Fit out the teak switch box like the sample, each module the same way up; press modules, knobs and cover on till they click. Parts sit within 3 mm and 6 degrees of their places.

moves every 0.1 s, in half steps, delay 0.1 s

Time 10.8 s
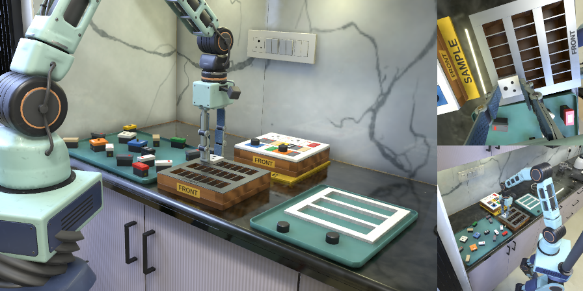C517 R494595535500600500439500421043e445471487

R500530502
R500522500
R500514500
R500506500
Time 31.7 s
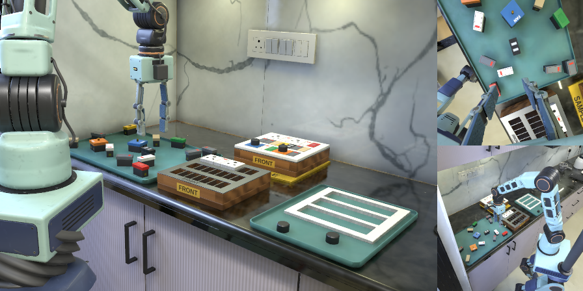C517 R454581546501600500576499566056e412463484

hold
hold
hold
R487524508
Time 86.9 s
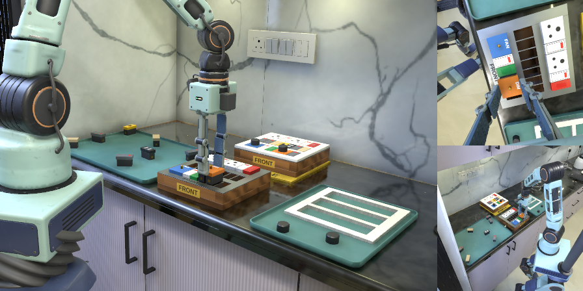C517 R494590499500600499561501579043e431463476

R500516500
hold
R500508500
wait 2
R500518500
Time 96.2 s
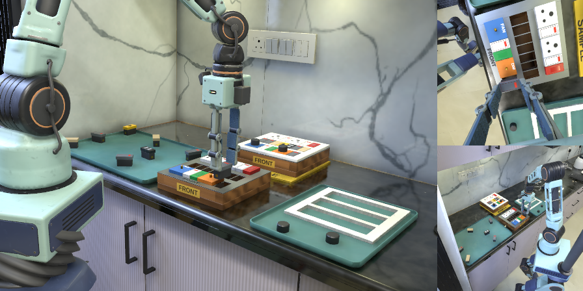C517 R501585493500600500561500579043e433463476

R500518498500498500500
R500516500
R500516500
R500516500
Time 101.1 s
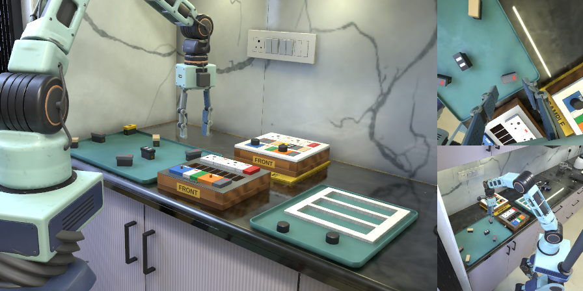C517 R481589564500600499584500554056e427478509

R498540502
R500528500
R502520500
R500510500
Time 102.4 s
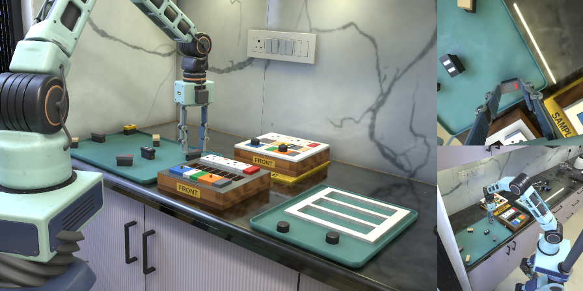C517 R481599565500600499584500554044e428482513

R500496500
R500468500500500500490
R501440494
R502426469500492500500
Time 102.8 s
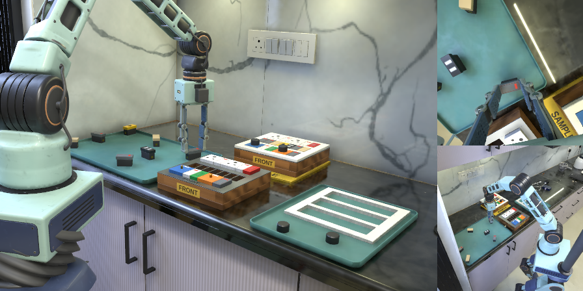C517 R481596565500600499584500554043e428481512

R504428441500482500500
R506450410500474502500
R506474390500470502500
R506490388498472500500
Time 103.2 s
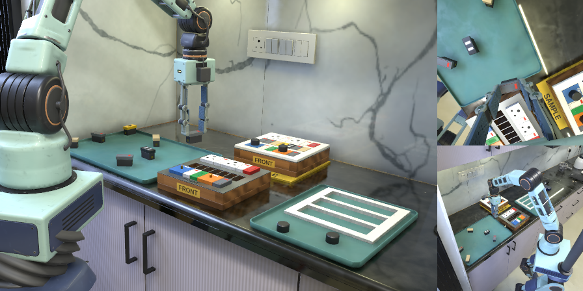C517 R481582553500600500577500564043e426471498

R507496396498476500500
R505502415498480500500
R505502429498486500500
R503500459
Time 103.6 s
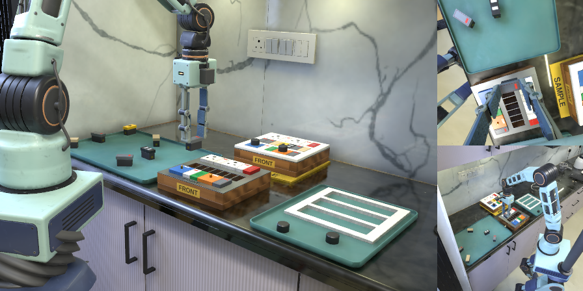C517 R483581531500600501564499577043e425464483

R502500488498498500500
R500502500
hold
hold
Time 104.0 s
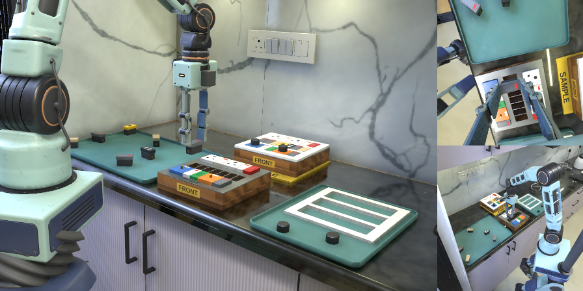C517 R483581526500600500561500579043e425463480

R500510502
R502520502
R502526500
R500526500
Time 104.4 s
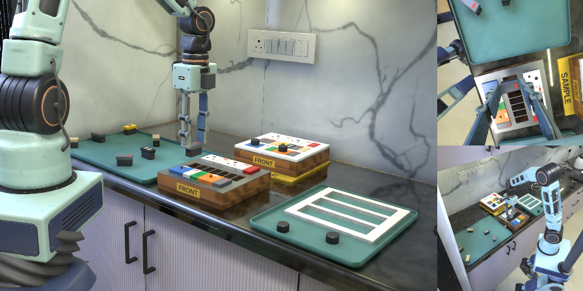C517 R483583526500600500561500579043e425464482

R500524500
R500518502500500498500
R500516500
R500518500
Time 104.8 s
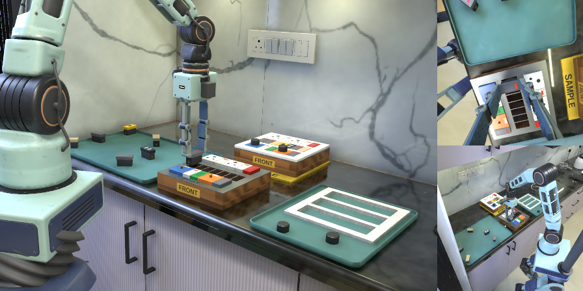C517 R483588526500600500561500579043e426465485

R500522500
R500526500
R500520500
hold
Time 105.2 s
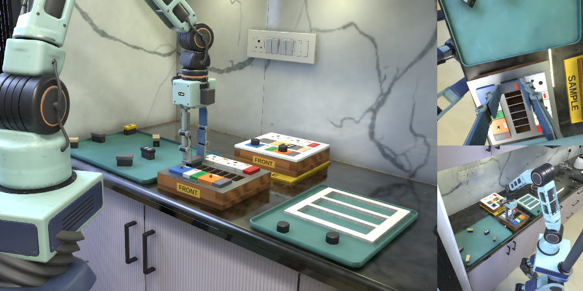C517 R483593526501600500561500579043e427466487

R500502500
R500498500
hold
hold
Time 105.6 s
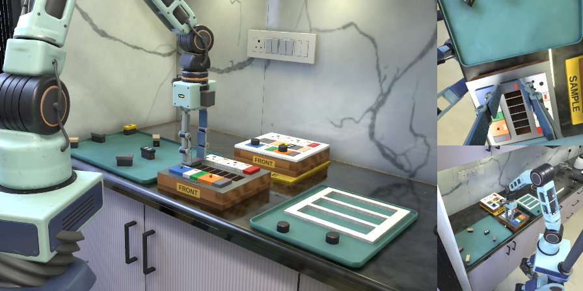C517 R483593526501600499561500579043e428466487

R500498500498500500510
R500498500498500500508
hold
hold
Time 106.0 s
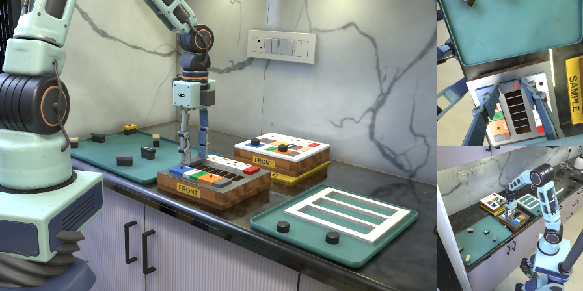C517 R483593526501600499561501579051e428466488

R500496500
R500490500502500502500
R500488500
hold
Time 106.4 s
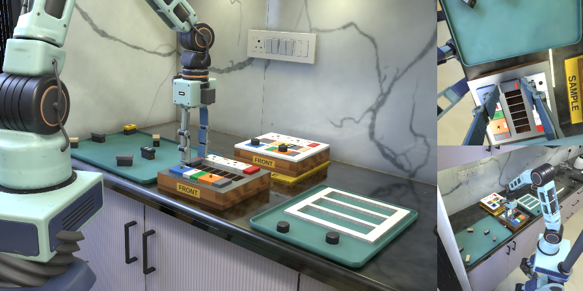C517 R483591526500600500561500579051e427466487

R500498500
hold
hold
R500500500500500500463
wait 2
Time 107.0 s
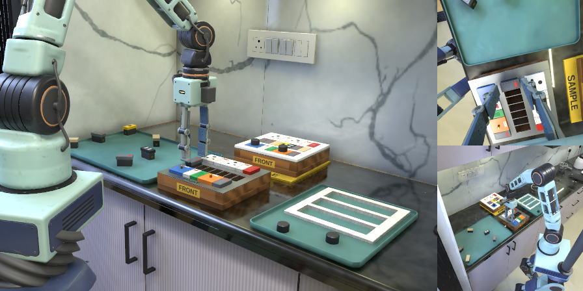C517 R483591526500600500561500579051e427465486

hold
hold
hold
R500506500
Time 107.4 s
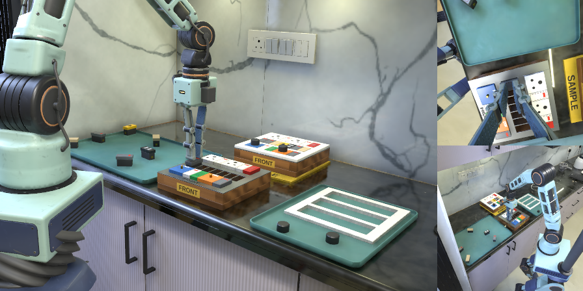C517 R483591526500600500561500579014e427465486

R500514500
R500520500
R500522500
R500528500
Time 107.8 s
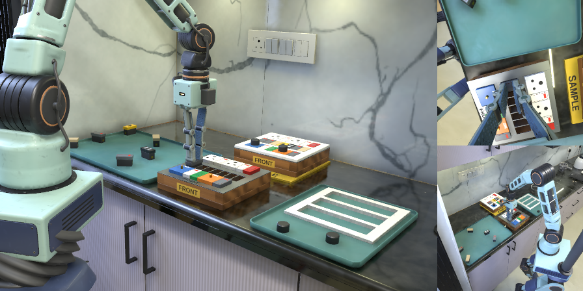C517 R483592526500600500561500579014e428466487

R500532500
R500532500
R500536500
R500534500
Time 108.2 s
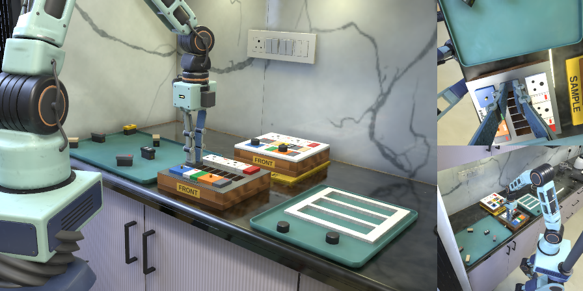C517 R483593526500600500561500579014e428466488

R500526500
R500516500
R500506500
R500502500
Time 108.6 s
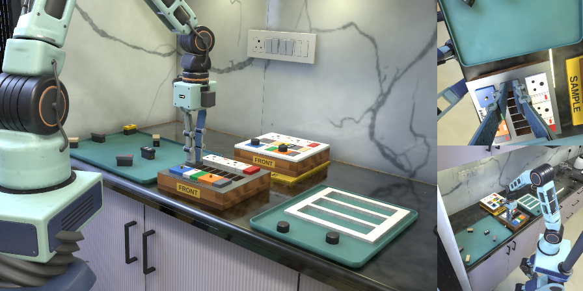C517 R483593526500600500561500579014e428466488

R500500500
hold
hold
R496472503500488500540
R489444508500474500540
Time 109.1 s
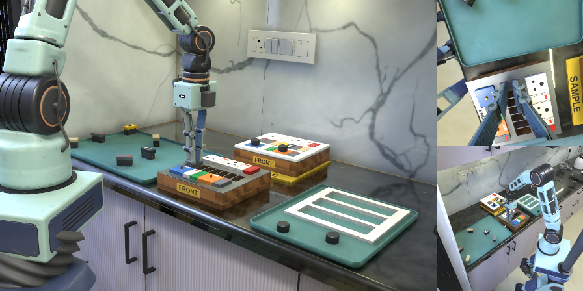C517 R483593526500600500561500579014e428466488

R466442519500450500540
R443460530500428500532
R434476537500416500500
R436488535500414500500
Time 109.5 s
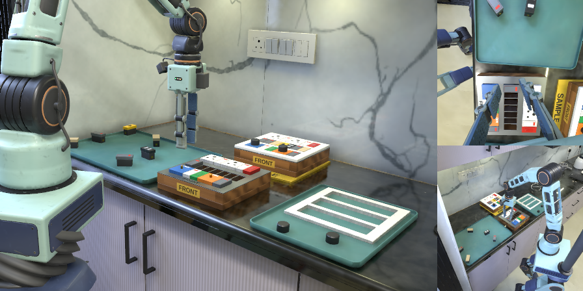C517 R476582530500600500529500596051e424463479

R438498534500414500500
R440500534500414500500
R442500532500414500500
R442500532500414502500
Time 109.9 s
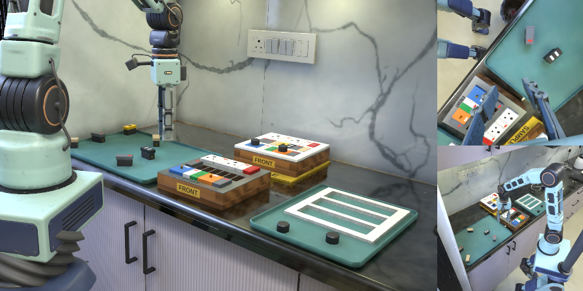C517 R463581537501600500465501594056e421462477

R440500534500414502500
R438500536500414500500
R434502537500414500500
R430502537500416502500
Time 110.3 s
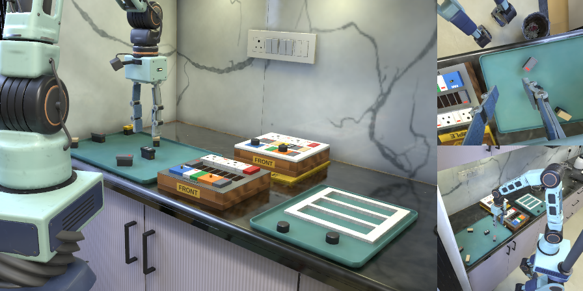C517 R449581545501600500415501553056e419462478

R434500537500428502500
R442500534500442500500
R464500519500468500500
hold
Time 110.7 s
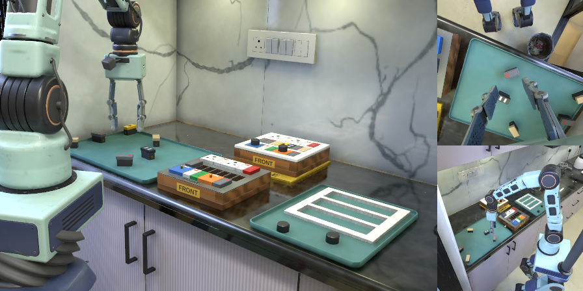C517 R435581552501600500400501501056e417462481

hold
hold
hold
hold
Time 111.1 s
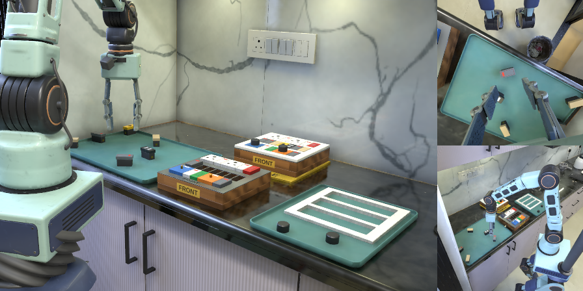C517 R434581553500600500400500496056e417463481

hold
R502502500
hold
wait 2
R502522488
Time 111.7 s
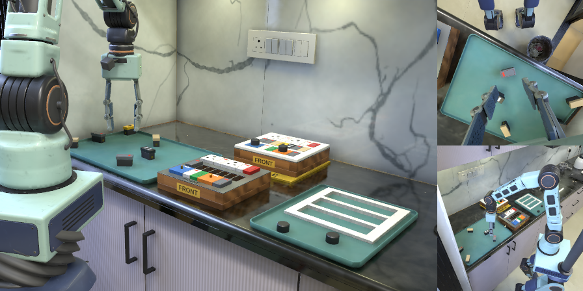C517 R434581553500600500400500497056e417463481

R505546477
R505558477
R502554486
R501546494
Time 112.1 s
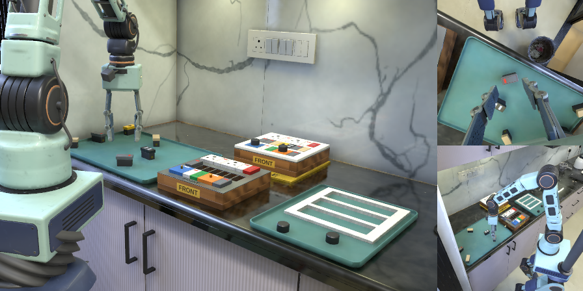C517 R435589549500600500400500497056e418463483

R500538498
R500530500
R500520500
R500510500
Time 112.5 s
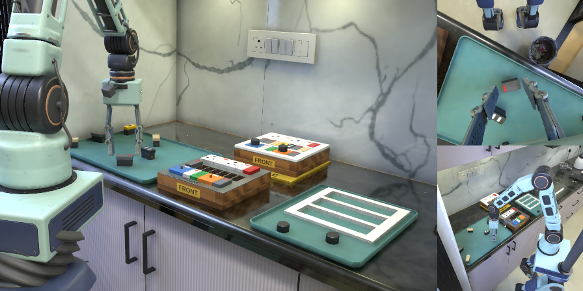C517 R435598549500600500400500497056e419465488

hold
R500500500
hold
R500500500500500500480
hold
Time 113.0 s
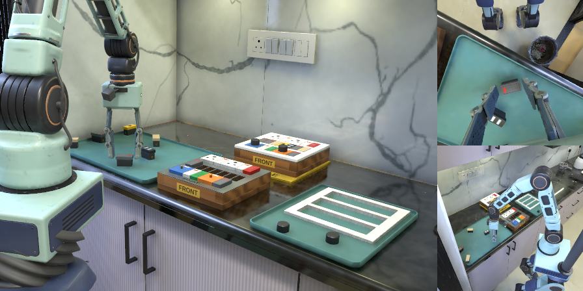C517 R435599549500600500400500497056e419466489

hold
hold
hold
hold
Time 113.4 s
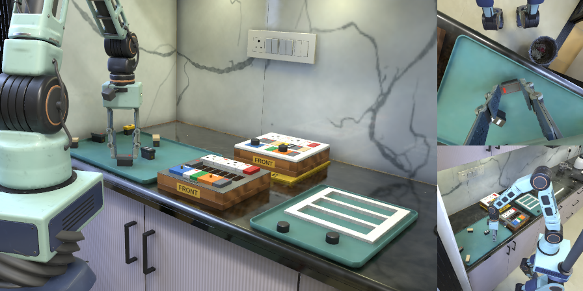C517 R435599549500600500400500497043e419466489

R500496500500500500490
R500470500
R504444499500498500500
R524428495500488500500
